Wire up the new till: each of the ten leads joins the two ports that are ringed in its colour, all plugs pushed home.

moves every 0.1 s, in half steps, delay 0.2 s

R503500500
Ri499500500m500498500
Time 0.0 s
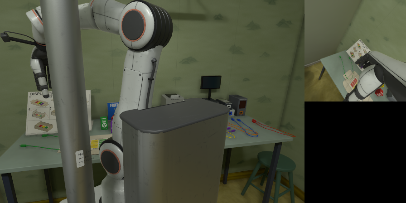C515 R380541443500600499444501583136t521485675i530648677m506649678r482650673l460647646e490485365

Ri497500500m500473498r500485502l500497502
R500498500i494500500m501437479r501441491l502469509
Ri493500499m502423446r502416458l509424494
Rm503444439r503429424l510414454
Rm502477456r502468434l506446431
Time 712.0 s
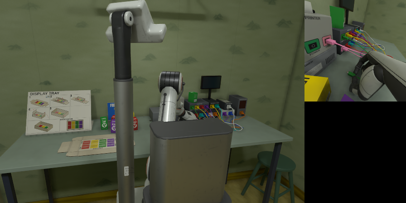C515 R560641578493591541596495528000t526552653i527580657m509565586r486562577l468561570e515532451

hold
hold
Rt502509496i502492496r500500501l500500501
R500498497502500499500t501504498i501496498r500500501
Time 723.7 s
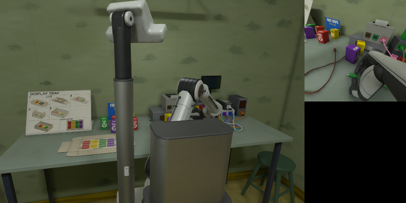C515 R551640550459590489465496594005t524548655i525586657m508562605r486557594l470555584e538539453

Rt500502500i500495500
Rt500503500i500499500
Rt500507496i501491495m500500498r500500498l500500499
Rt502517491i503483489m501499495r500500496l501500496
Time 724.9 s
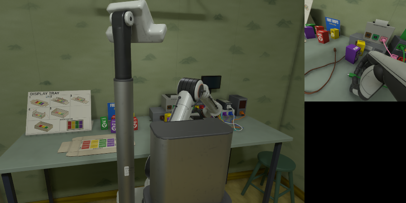C515 R551640550459590489465496594000t525552654i526580656m509561595r486558585l470557577e538540453

hold
Rm500501497r499502498l500501498
R500488497497504500500
R503466498492510496500m500502499r499502499l500501499
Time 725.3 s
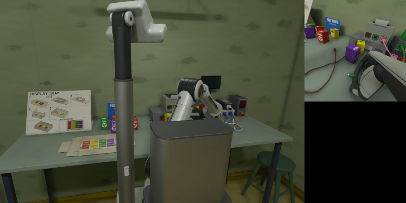C515 R551640550459590489465495594000t525552654i526580656m509561591r486558581l469558573e538540453

R507456500493518490500
R510460500496528485500t502513494i503486493r500502499
R510470497499532483500t502516492i503484491
R512472499501534482500t503518491i504482490
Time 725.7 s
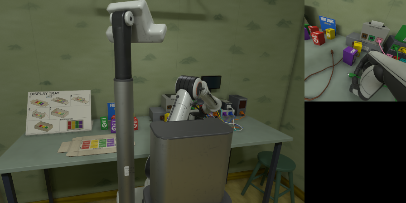C515 R552634550461592489475501597000t525552654i526580656m509563589r486560580l469560572e535537450

R513474500503534480500t503521489i504480488
R511474502503534480500t503523487i505477486
R510474503501534482500t503524486i505476485
R509474506501534484500
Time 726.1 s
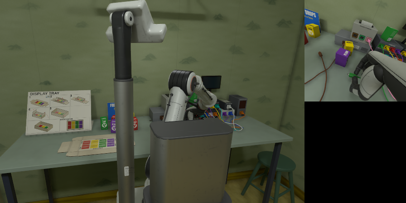C515 R555629551472596498501502600000t525552654i526580656m509564589r486561580l469560572e526530440

R507472512499534488500
R508470517497536490500
R506470521498536491500
R504470522498536491500
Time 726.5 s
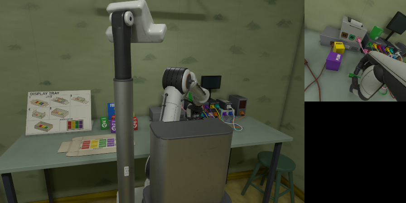C515 R558625553480598503524502597000t524552654i526580657m509564589r486561580l469560572e519526433

R504470522497538492500
R503470523498538494500
R499474526499538496500
R495478529502538499500
